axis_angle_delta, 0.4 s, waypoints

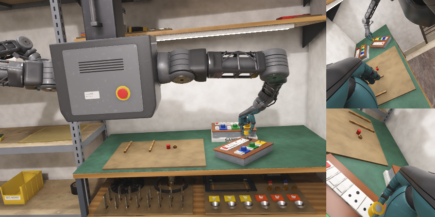R 443 -539 105, 2 0 -100, 58 82 1, 10, tips 15 30 124, 15 65 125, 6 45 62, -10 43 55. L 261 382 419, 2 1 -100, -18 98 0, 96, tips 15 12 123, 21 -106 124, 4 -106 125, -13 -107 122. Base. Camera -923 -302 538, 97 13 -21, 12 -99 -8

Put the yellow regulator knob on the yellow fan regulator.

right position: -2.7 -5.8 -0.7; rotation: -0.08 0.03 -1.00 2.3; gripper: 0.0; thumb: 0.2 2.0 -0.6; index: 0.3 -1.9 -0.7; middle: 0.0 0.0 0.0; ring: 0.0 0.0 0.0
left thumb: 0.0 0.0 0.0; ring: 0.0 0.1 0.0
